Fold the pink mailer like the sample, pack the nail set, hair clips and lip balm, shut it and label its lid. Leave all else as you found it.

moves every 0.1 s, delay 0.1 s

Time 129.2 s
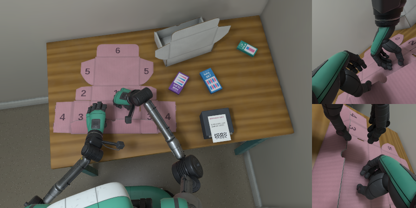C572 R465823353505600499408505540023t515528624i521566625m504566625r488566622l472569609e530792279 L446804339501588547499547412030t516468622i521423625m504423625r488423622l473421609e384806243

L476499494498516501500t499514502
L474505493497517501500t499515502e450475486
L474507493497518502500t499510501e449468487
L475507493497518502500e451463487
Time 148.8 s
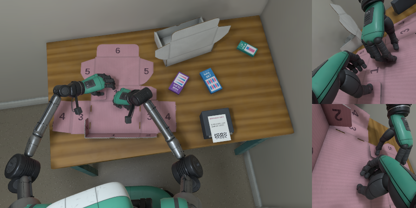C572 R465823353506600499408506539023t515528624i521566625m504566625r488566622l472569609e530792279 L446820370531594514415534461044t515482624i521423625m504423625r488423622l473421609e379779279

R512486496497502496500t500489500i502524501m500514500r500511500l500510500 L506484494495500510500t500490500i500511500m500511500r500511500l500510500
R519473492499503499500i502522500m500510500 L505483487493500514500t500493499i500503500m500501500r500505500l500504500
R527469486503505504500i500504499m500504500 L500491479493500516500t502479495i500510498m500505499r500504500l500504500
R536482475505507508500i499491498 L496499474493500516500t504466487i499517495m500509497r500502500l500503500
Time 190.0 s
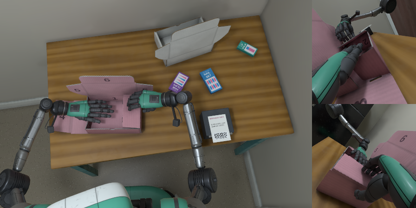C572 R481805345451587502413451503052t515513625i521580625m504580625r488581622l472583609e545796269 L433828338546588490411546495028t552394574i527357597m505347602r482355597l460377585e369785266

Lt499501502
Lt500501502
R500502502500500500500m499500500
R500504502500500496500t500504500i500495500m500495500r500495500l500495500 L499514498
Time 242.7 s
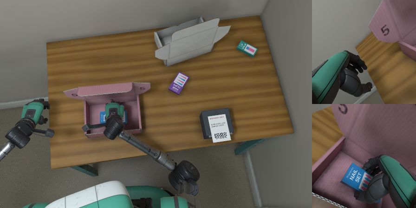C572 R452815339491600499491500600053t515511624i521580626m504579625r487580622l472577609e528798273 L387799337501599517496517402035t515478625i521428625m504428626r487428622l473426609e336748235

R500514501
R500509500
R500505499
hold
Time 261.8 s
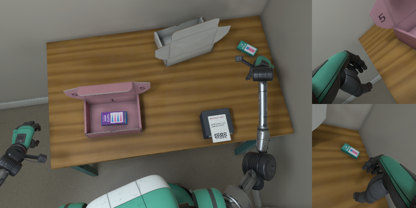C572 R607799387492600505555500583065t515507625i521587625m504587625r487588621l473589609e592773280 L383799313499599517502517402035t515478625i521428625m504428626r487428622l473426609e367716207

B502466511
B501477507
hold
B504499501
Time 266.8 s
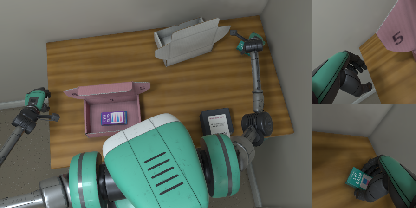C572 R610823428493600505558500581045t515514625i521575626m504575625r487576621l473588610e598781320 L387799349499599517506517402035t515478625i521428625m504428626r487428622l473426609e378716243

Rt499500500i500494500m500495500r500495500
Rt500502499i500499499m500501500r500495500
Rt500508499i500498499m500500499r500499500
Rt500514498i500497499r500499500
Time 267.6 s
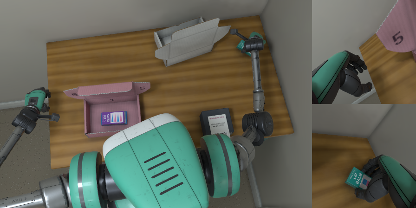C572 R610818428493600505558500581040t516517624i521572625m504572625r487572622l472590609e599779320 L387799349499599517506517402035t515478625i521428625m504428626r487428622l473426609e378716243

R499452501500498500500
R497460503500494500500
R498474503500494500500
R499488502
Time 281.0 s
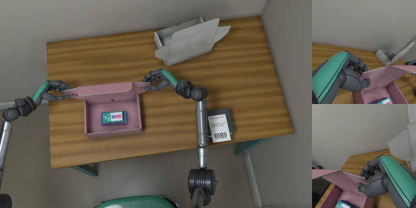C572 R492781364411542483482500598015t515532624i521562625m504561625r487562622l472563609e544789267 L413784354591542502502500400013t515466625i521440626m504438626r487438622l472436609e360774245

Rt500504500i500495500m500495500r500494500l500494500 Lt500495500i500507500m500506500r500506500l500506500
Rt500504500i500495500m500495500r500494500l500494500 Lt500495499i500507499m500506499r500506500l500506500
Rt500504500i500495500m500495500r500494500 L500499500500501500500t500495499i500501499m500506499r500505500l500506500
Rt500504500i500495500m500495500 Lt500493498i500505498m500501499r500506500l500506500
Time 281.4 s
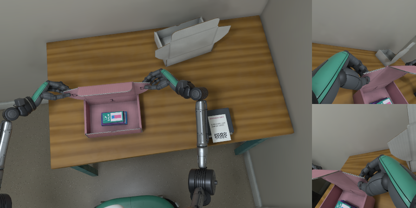C572 R492781364411542483482500598004t515536624i521556626m504555625r487555622l472556610e544789267 L413784354591542502502500400001t515462625i521446626m504445626r487446622l472443610e360774245

Rt500501500i500498500m500499500r500497499l501498500 Lt501487495i500507497m500501498
Rt500507497i499497498m500499498l501497500 Lt502482493i499510497m500502498r501504498
Rt501514495i499494497m500498498r500498499 Lr501505498
Rt502518493i499492496m500496498 Li499510496m500503499l500501500
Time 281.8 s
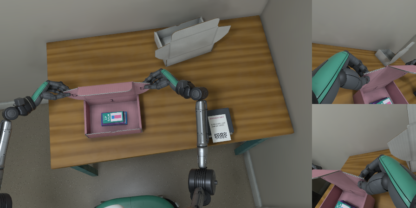C572 R492781364411542483482500598001t515537625i521553626m504553626r487551622l473552610e544789267 L413784354591542501501500400000t515460624i521447626m504446624r487449623l472449610e360774246

Rt501516494r501498499 Lr501504498
R500500497500504500500i500491496m501495498r501497499l500499500 L500500497500495500500
R500500493500512500500 L501500493499488500500
R499500489500517500500r500498499 L503500489499483501500
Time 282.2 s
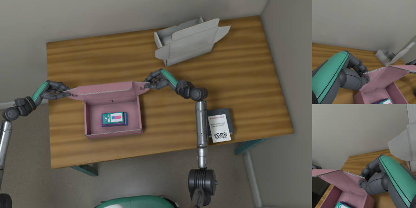C572 R492781364410542485484500599000t515539624i521553625m504552625r487551622l473550610e544790266 L413784354591542503504500400000t515460624i521447626m504447624r488449622l472450610e359774245

R498500487500519500500i499492497m500496498 L504500488500481501500
R497500488499519500500 L505500489500481500500
R497500489499517500500 L507501490500483499500
R496500490500516500500 L508501491500484499500e499508487
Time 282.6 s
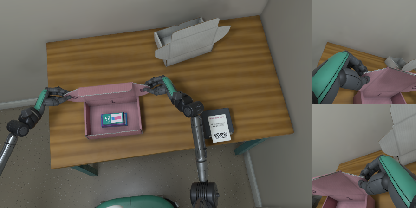C572 R492781360410543509510500599000t515539624i522552625m504553625r487552622l473550610e546798255 L414784351586543527530500405000t515460624i521447625m504447625r488448622l472450610e351770234

R494501490500517500500 L509501491499483499500e510528488
R491501489500519501500 L510502491499481500500e518537490
R490501489499519501500 L510502492500480500500e523538493
R490501490499519500500 L509502493500480499500e527536496
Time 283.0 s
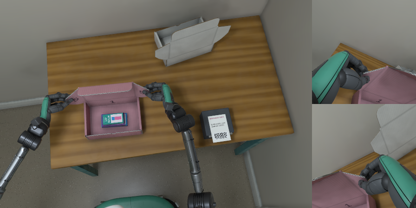C572 R491781356415542532535499594000t515540624i521553625m504553625r487552622l473550610e542804246 L416784347577543547552500415000t515460624i521447626m504447624r488449622l472450610e353777229

R489501491499519500500e474511485 L509503494500480499500
R488502491500519500500e482507488 L510504495499480500500
R487502491500519500500e487505492 L512505495499480500500
R487503492500519500500e488503497 L513506496499480499500
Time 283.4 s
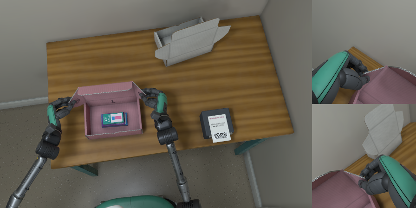C572 R488781352430542557563499578000t516540624i521553625m504552625r487551621l473550610e532809238 L419783344558542570576501436000t516460624i521447626m504447624r488449622l472450610e367794228

R485503494499520501500e487501502 L515506497499480499500
R483503495499520500500e486499508 L516507498499480500500
R480503495500519500500e483498511 L519507500498480500500
R480505493500517500500i499490496e484498511 L520509498498483499500t500483493m500501500
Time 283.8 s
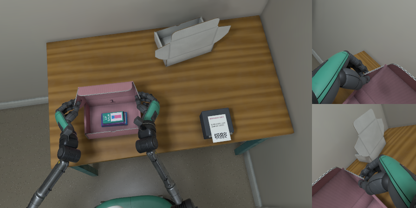C572 R483782350449542575582500557000t516539624i522554625m504552625r487550621l473549610e526809241 L424784342536541584592501460000t516460624i521446626m504447624r488450622l472450610e383801234

R487510485500510500500e503499504 L516515489498490500500
R495517477e523500495 L509522479498496500500
R499524474e525503484 L506527475
R499528476e516505476 L505531478t498485494m500503498r500502499
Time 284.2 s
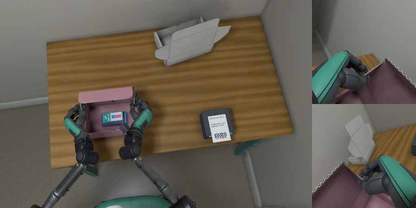C572 R480785344459541581589499545000t516539624i522555626m504553625r487549621l473549610e529809241 L429787337525541588596500472000t517459624i522444626m504446625r488450622l472450610e388804232

R498532480e508506471 L504535482
R498530485 L503533487498501500500
R498519492 L502521493
L502510498
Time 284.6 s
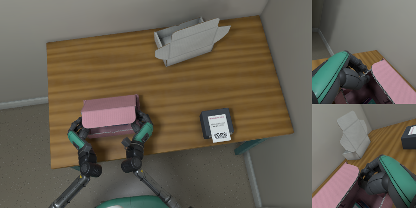C572 R481796335459541581589499546000t516540624i522556626m504553625r487549621l473549610e534811230 L430798328525541588596500473000t516459624i522443626m504445625r488452621l472450610e385806223

R498503500
hold
L502505501t500490497i499510497m500503499
L502504500t500497499i500503499m500501500l499500500
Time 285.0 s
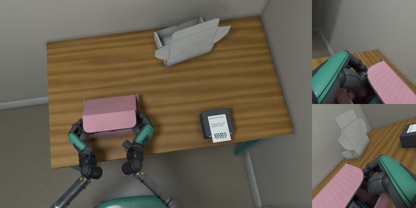C572 R481798334458541581589500546000t516539624i522556626m504552625r487549621l473549610e534811229 L430799328525541588596500473000t516459624i522443627m504445625r488452621l475450609e385806221

Lt500501500i500499500m500499500r500499500l500499500
L501503499t500501500i500499500m500499500r500498500l499498500
Rt500514495 Lt500502500i500499500m500498500r500497500l499498500
Ri498487495 L500502499t500502500i500499500m500498500r500497500l499498500
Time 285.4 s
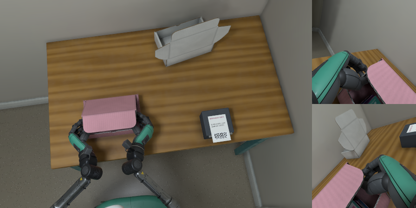C572 R481798334458541581589500546000t516540624i522556626m504552625r487549621l473549610e534811229 L430800327525541587596500472004t516461624i522440627m504443626r488450621l476449609e385806221

L498499495t500506500i499494499m500494499r500491500l497491501
L495493482t500512500i499487498m500489499r500483501l497480500
L491487473500502501500t499517500i499482497m500486499r500479501l498480500e482495483
L488489481499509501500t499519500i499484498m500483500r500479501l499483500e469487483
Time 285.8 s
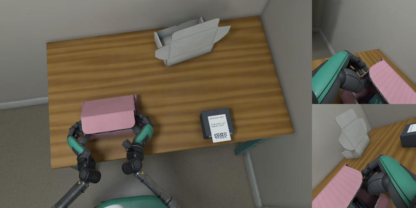C572 R481798334458541581589500546000t515539624i521554625m504552625r487549621l473549610e534811229 L428797320526542587596500471027t515472624i521428625m504432625r488434621l473431610e381806217

L486494494498515501500t500520500i500486499m500482500l500481499e460479486
L486496501498518501500t500519500i500487500m500482500r500482500l500482499
L487496502499519502500t500517500i500488501m500485500r500483500l500484497
L487496501499519502500
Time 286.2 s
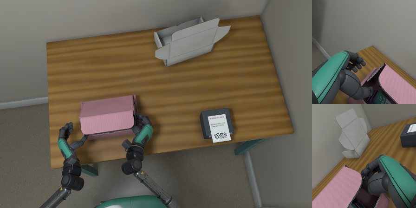C572 R480798334458542581589500546000t515539624i521554625m504552625r487549621l473549610e534811229 L424795319543545578587500452065t515493624i521412625m504413625r488415622l473410609e368799212

L487496501498519502500t500505500l500496499
L488497501498519501500e461452493
L487497502498519501500e464448495
L487496502498519502500
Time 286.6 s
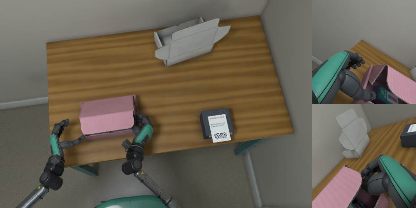C572 R480798334458542581589500546000t515539624i521554625m504552625r487549621l473549610e534811229 L419795318562548562571501429079t515500624i521407625m504406625r488406622l473405607e352782208

L490495502497518502500
L495489504495515505500
L500484506492510509500
L504480506489507512500
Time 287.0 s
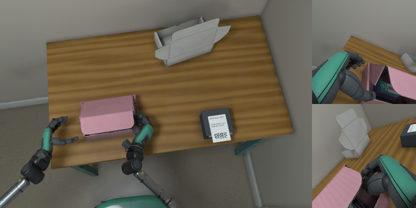C572 R480798334458542581589500546000t515539624i521554625m504552625r487549621l473549610e534811229 L416792319572555543552500415079t515500624i521407625m504406625r488406622l473405607e342762209

L508479506488506513500
L510478506487507513500
L510478506487507513500
L510478507488506513500
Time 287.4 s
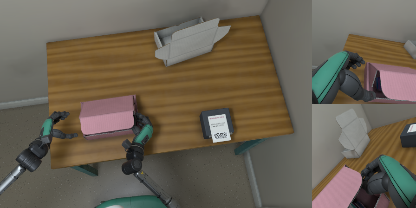C572 R480798334458542581589500546000t515539624i521554625m504552625r487549621l473549610e534811229 L419782321561576523543492410079t515500624i521407625m504406625r488406622l473405607e344763225

L510479507488506514500
L510478507488506514500
L511480507488506513500
L515486508489508513500
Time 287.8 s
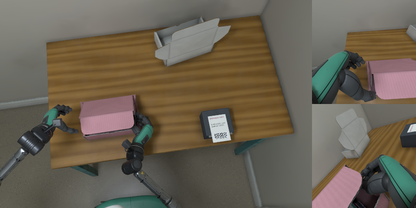C572 R480798334458542581589500546000t515539624i521554625m504552625r487549621l473549610e534811229 L422775323548588506538486409079t515500624i521407625m504406625r488406622l473405607e351764240

L520493510491510513500
L524499511492511513500
L527502512492512512500
L529504512493512512500
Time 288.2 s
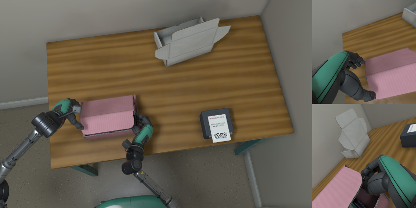C572 R480798334458542581589500546000t515539624i521554625m504552625r487549621l473549610e534811229 L432773327527595486526479406079t515500624i521407625m504406625r488406622l473405607e366759261

L529504511493513512500
L528504511493513512500
L528508510494511511500
L529522503496507507500
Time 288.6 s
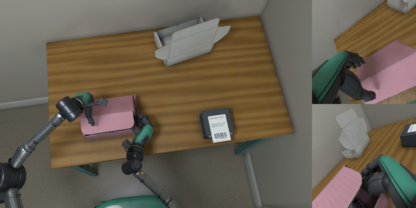C572 R480798334458542581589500546000t515539624i521554625m504552625r487549621l473549610e534811229 L442774331508596474514473405079t515500624i521407625m504406625r488406622l473405607e377755270

L527531496
Rm500497499 L516522496
L506508498
hold
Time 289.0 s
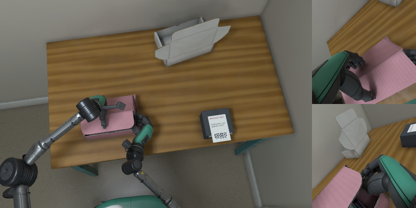C572 R480798334458542581589500546000t515539624i521554625m504553625r487549621l473549610e534811229 L451784330503596471511471405079t515500624i521407625m504406625r488406622l473405607e385757273

hold
Rt500510497i499492497m500497499 L497502497501499500500e495497499
R500500500t500503499i500498499m500499500 L496504494501498500500e492499497
R500500499t500499500i500501500m500501500r500501500l500501500 L495505493501498500500e492504496
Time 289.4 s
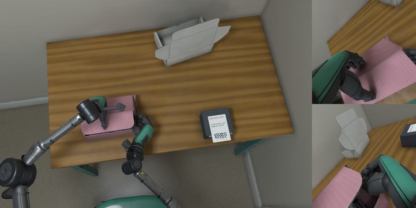C572 R480798334458542581589500546000t515539624i521554625m504553625r487549621l473549610e534811229 L450784329503596472512472405079t515500624i521407625m504406625r488406622l473405607e384757273

R500499499t500499500i500502500m500502500r500502500l500502500 L496506493501498500500
R501499499t500499500i500502500m500503500r500503500l500503500 L497505495
R503497497t501499500i500503500m500503500r500503500l500503500 Lm500501501
R509491485t501495499i500507500m500508500r500509500l500506500 Lm500502501
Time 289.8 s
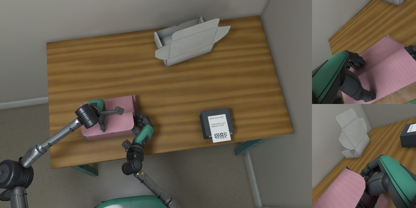C572 R481798334458542580588500547005t515536625i521556625m504555625r487552621l473552610e535811228 L449786327504596474514474405080t515500624i521406625m504405625r488406622l473405607e382758271

R516486475499499500500t501490499i500509500m500510500r500509500l499516500
R524491487498493499500t500491499r500510501l500511500
R528498508497486498500t500493499r500508501e546485499
R525502520497482498500t499500500l500504500e550479509 Lm500502500
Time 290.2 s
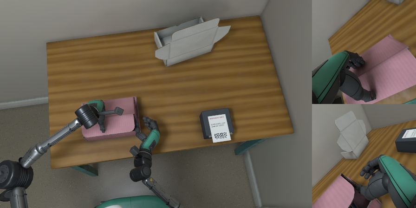C572 R489794329451545574583500555025t515525624i521565625m504565625r487563621l473565610e547808224 L449786327504596474514473405080t515501624i521406625m504405626r488406622l473405607e381758271

R520502524497481497500t500503501
R512503526497481497500 Lt500499500
R505503529497481497500 Lt500498500
R502504531497482497500t500501500
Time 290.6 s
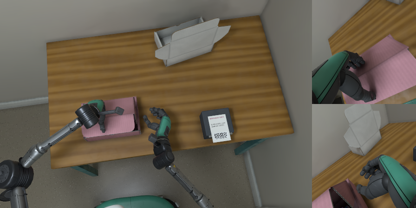C572 R494796339434550556565500576023t515527625i521565625m504565625r487566622l472568610e563799231 L449786327504596473514473405080t515501624i521406625m504406625r488406622l473405607e381758271

R502505531497482496500e522473531 L501500500
R501505531498481496500e520470532 L507500501m500502500
R501505531498481497500 L514500502t500498501
R497507530498482497500 L518500502
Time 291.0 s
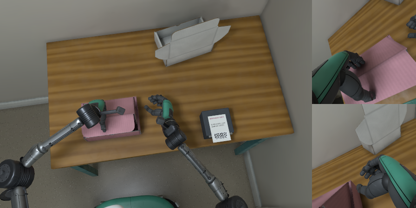C572 R494797350425555538545499590022t515528625i521565625m504565625r487566622l472568610e569790241 L451786327504596473514473405079t514500624i521406625m504406625r488406622l473405607e382758272

R493508529499482496500 L518500502
R490509528499481496500 L517500503
R489509528499481496500 L517500503t501499500
R489509529500481496500 L518500503
